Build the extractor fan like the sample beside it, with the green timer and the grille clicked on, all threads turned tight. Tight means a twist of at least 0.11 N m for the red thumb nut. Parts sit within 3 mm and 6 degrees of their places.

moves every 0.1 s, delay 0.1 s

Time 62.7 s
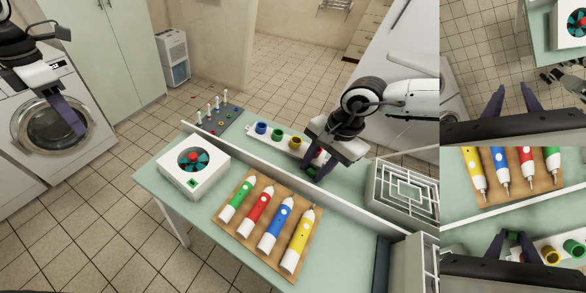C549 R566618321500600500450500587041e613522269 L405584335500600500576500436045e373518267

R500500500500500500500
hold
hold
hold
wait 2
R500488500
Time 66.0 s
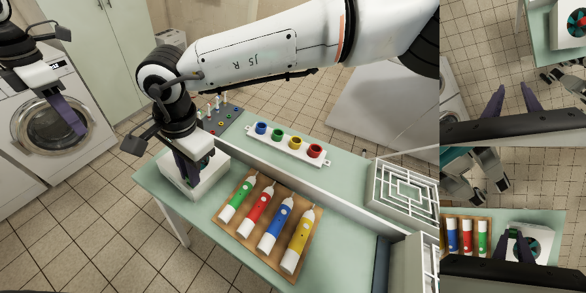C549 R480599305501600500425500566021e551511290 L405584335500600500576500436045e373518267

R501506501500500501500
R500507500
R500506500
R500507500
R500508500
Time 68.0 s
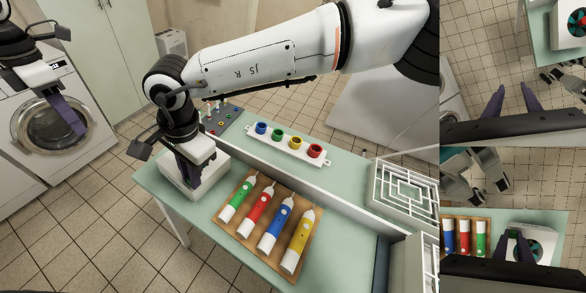C549 R481603305500600500425500567021e551513291 L405584335500600500577500436045e373518267

R499501500
R499503500500500500515
hold
hold
hold
hold
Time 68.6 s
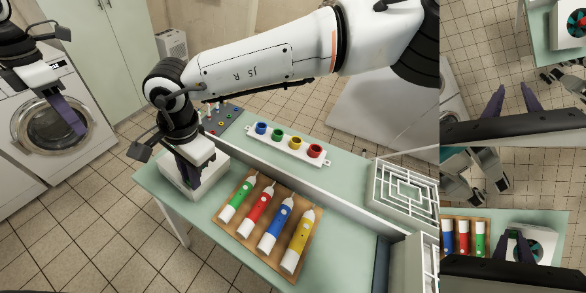C549 R480604305500600500425500567027e551513291 L405584335500600500576500436045e373518267

hold
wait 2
R501489500
R504477500500500500519
R519473499
R535476498
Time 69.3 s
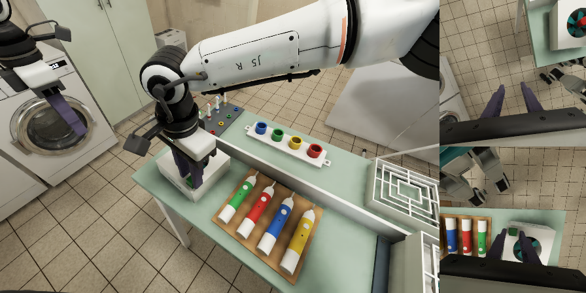C549 R481598305500600500425500567036e552510290 L405584335500600500577500436045e374518267

R547483498500499500500
R553491498500498499500
R556497498500498499500
R556500497499498500500
R555500498499498500500e549499481
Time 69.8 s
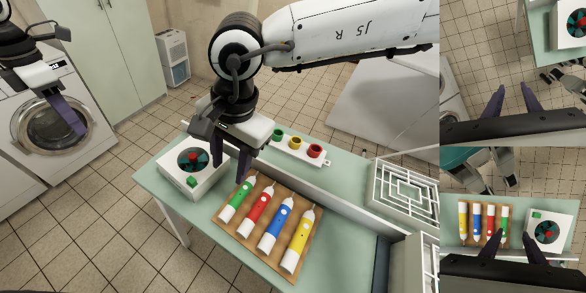C549 R506590304500600501424499565055e577505285 L405584335500600500577500436045e373518267

R555500498500498499500
R555500497500498499500
R555500498
R555500498499498499500
R555500498
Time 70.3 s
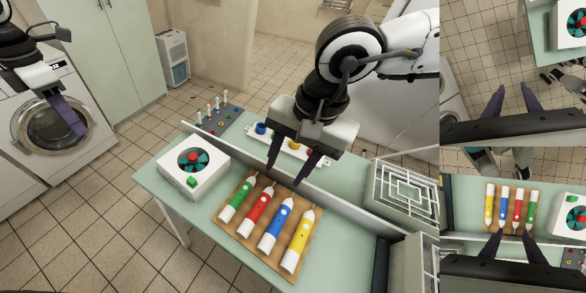C549 R537590303499600500422499562055e604507271 L405584335500600500577500436045e373518267

R555500498500498499500
R556500498500498499500e531513463
R555500497500498499500e527513462
R555500497e524516463
R555500498500498499500e520519466
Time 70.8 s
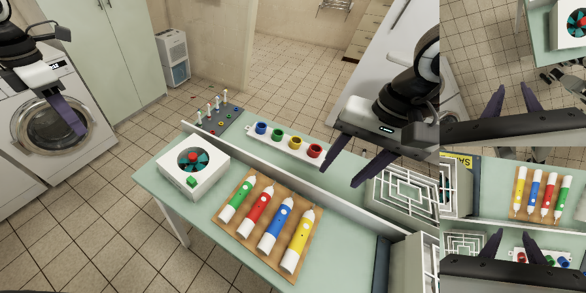C549 R568590301499600500419499559055e624515251 L405584335500600500577500436045e373518267

R555500498e516518468
R556501499500498499500e513517469
R555502498
R554506498500498499500
R553512499
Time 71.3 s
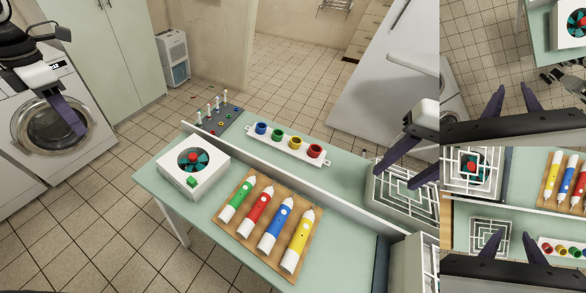C549 R598591299499600500417499556055e632525232 L405584335500600500577500436045e373518267

R544522499
R533530499
R518528500
R506522500
R500512500
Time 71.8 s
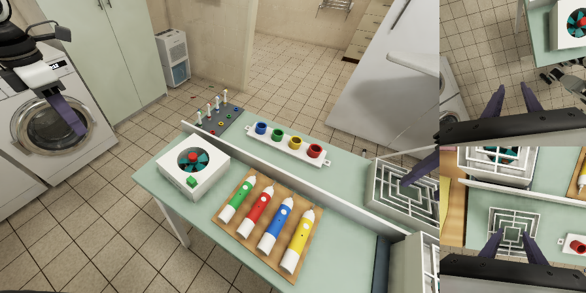C549 R619603298499600500417499555055e634532225 L405584335500600500577500436045e373518267

hold
hold
hold
R499504500
R499509500500499500500
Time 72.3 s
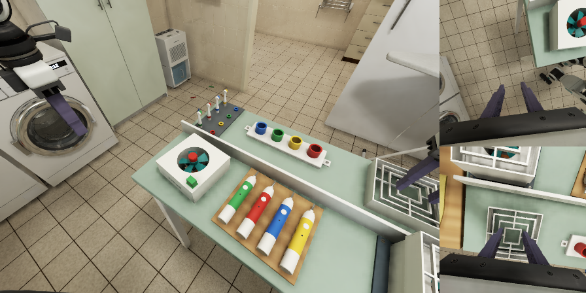C549 R619606298500600500417500555055e634533225 L405584335500600500577500436045e373518267

R500510500
R500508500
R500508500
R500507500
R500504500
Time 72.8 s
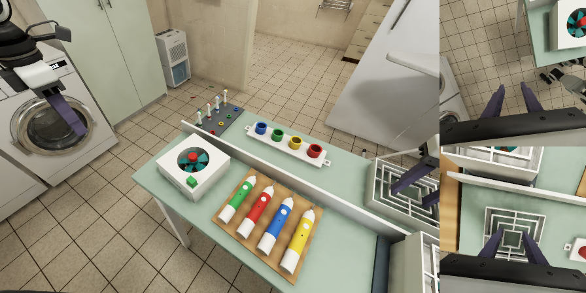C549 R619611298500600500416500555055e634533225 L405584335500600500576500436045e373518267

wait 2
R500500500500500500460
R500500500500500500460
R500500500500500500460
R500500500500500500460
R500500500500500500490
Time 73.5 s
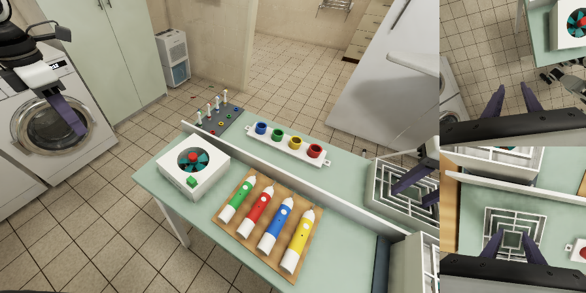C549 R619612298500600500416500554051e634533225 L405584335500600500577500436045e373518267

R500500500500500500490
R500500500500500500490
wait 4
R500488500
R500476500
R500463500
R498455500
R487454502
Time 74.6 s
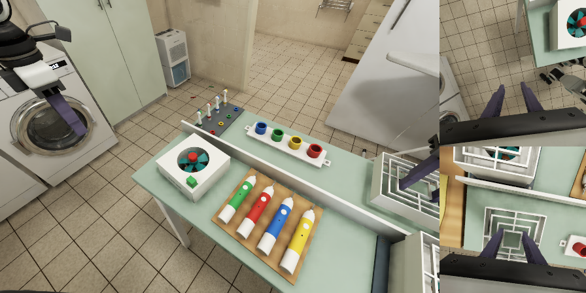C549 R619602298500600500416500554051e634533224 L405584335500600500577500436045e373518267

R474459504
R461471506499501500500
R453484508e493481524
R449493508500502500500e491480526
R448496508
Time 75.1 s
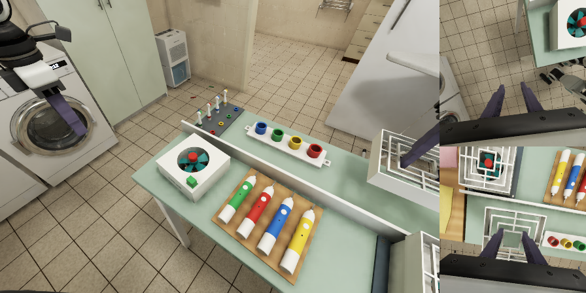C549 R603583301500600500417500555051e632525233 L405584335500600500577500436045e373518267

R447498509500502501500
R447500509
R447500508500501501500
R448500508501502500500e477482533
R448500509e474482533
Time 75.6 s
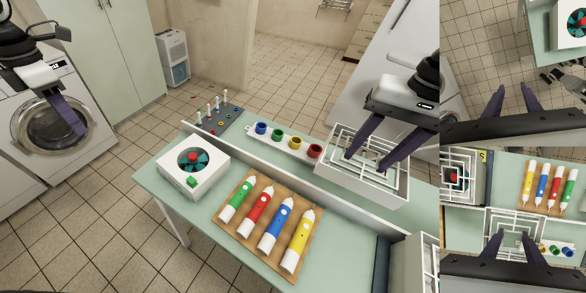C549 R574583306501600499419501558051e624516250 L405584335500600500577500436045e373518267

R448500509500502501500e471485533
R447500509
R447499509500501501500
R448499508501502501500
R448500508
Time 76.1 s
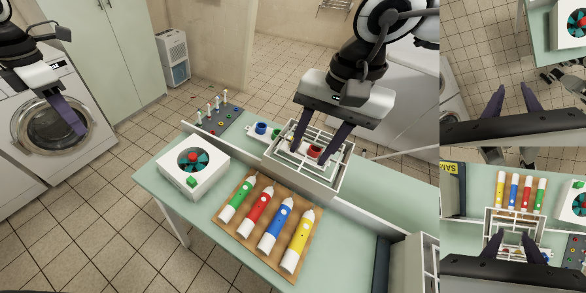C549 R545583311501600499421501561051e606508270 L405584335500600500577500436045e373518267

R448500509500501500500
R448500509500502500500
R448500509e455495518
R448499508501502501500
R448499508
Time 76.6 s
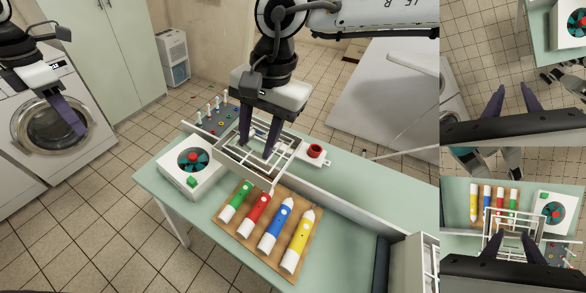C549 R516583316501600499423501563051e582505284 L405584335500600500577500436045e373518267

R448501508501502501500
R448503509
R449506509501501500500
R455513508
R464519506
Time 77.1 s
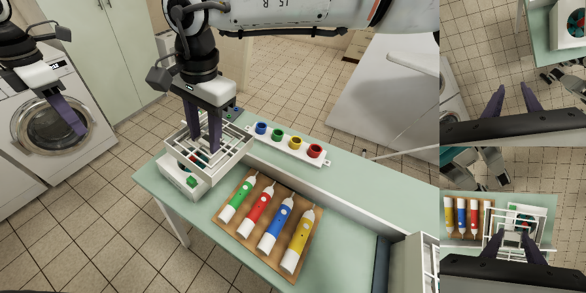C549 R487584320501600499425501566051e554508289 L405584335500600500577500436045e373518267

R481521504
R495519502
R501511501500501501500
hold
hold
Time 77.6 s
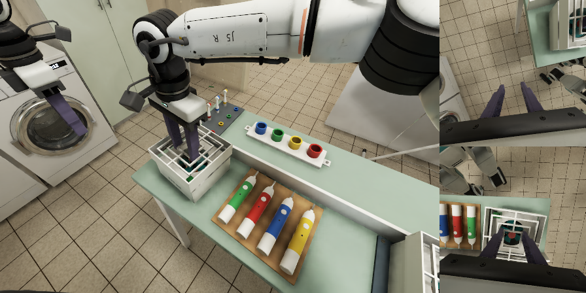C549 R477593322500600500425500566051e544515291 L405584335500600500576500436045e373518267

R500500500
hold
R500503500
R500506500
R500507499
R500506500
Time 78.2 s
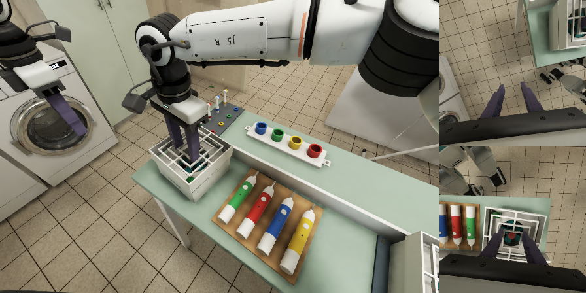C549 R477595322500600500425500567051e544516291 L405584335500600500577500436045e373518267

R500505500
R500506500
R500508500
R500509500
R500509500
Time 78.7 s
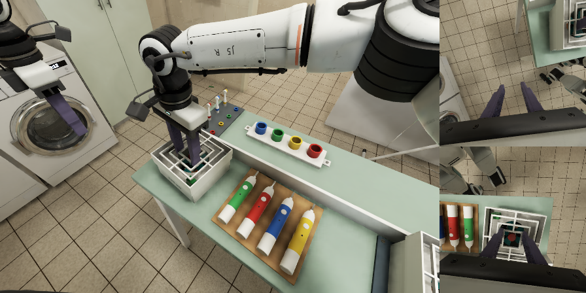C549 R477599322500600500425500567051e544517291 L405584335500600500577500436045e373518267

R500513500500499500500
R500517499
R500520500
hold
hold
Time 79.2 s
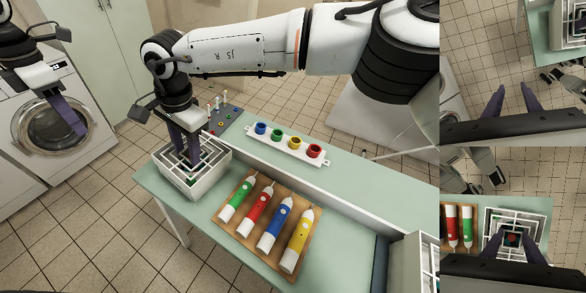C549 R477600323500600501425499567051e543518292 L405584336500600500576501436045e373518268

hold
R500513500
R500507500
R500501499
R499496499
R499495499
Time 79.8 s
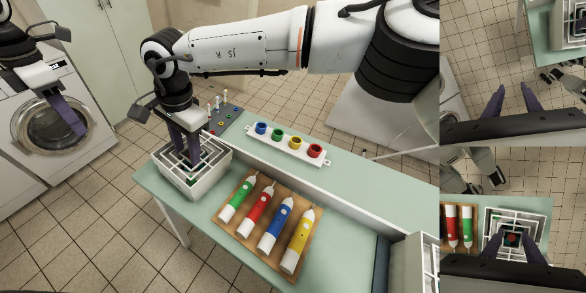C549 R477599322500600501425499566051e544517291 L405584335500600500577500436045e373518267

R500495500
hold
hold
hold
R500501500
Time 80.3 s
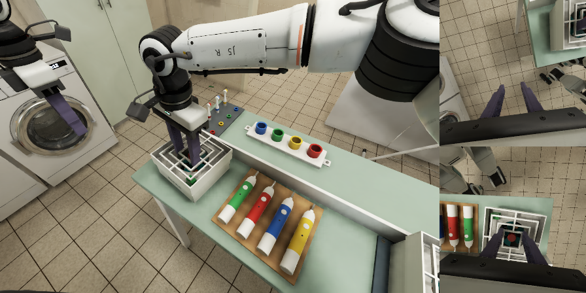C549 R477598322500600500425500566051e544517291 L405584335500600500577500436045e373518267

R500503500500500500510
R500502500500500500503
hold
hold
hold
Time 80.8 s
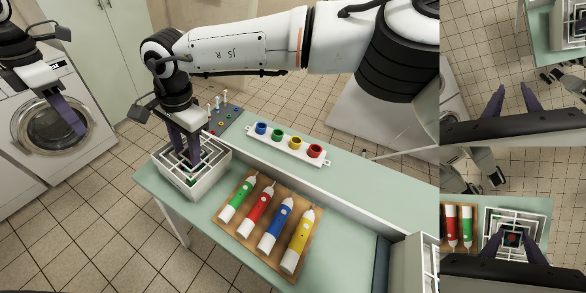C549 R477599322499600500425499566054e544517291 L405584335500600500576500436045e373518267

hold
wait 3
R500494500
R500486500500500500540
R500478500500500500540
R502472500500500499540
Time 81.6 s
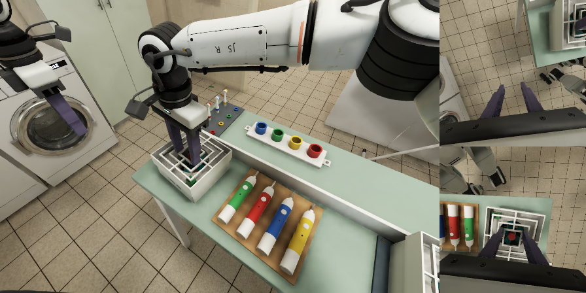C549 R477596322500600500425500566054e544516291 L405584335500600500577500436045e373518267

R511465500500500500540
R522460498500500500524
R537467497
R547479497
R550489497
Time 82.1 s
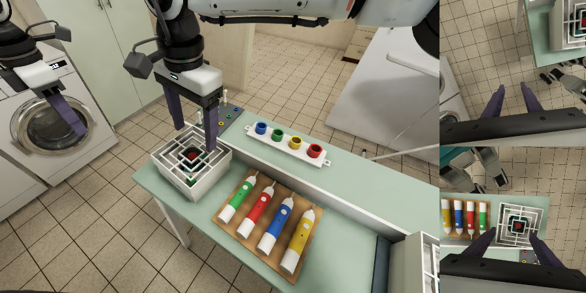C549 R486578321500600501425500566094e554506289 L405584335500600500576500436045e374518267

R547494497
R536497497
R524499498
R512500499
R504500500
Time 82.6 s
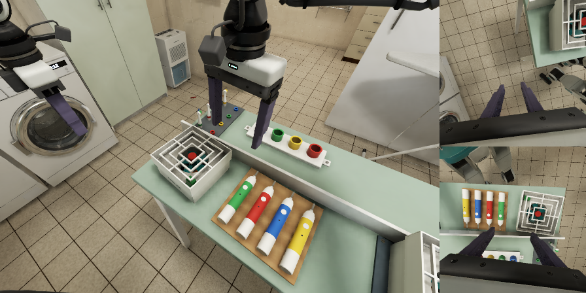C549 R508574320500600501425499566100e575503285 L405584335500600500577500436045e373518267

hold
hold
hold
hold
hold
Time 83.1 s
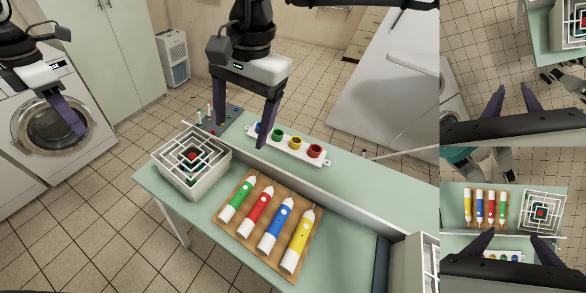C549 R509574320500600500425500566100e576503285 L405584335500600500577500436045e373518267

hold
hold
hold
hold
hold
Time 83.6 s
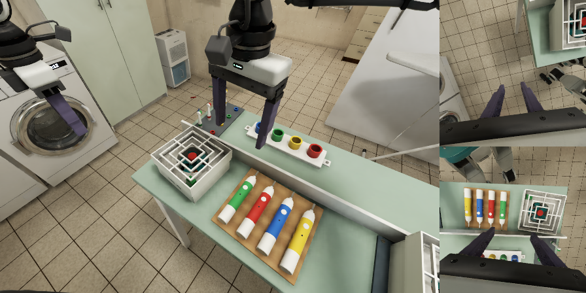C549 R509574320500600500425500566100e576503285 L405584335500600500577500436045e373518267

done
